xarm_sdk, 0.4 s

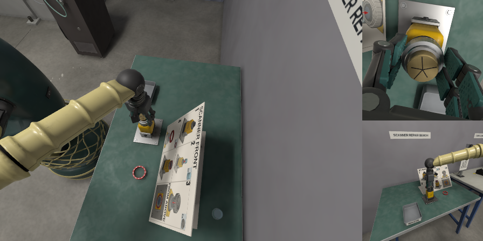R 687 -241 141, 1 0 -100, -91 41 0, 53. Camera 792 -606 813, 7 44 -89, 99 -12 2
arm.set_servo_cartesian([687.1, -241.3, 141.4, -179.7, 0.2, -114.2])
arm.set_gripper_position(405)

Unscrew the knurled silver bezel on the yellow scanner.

arm.set_servo_cartesian([686.4, -240.7, 142.6, -179.7, 0.3, -93.0])
arm.set_gripper_position(327)
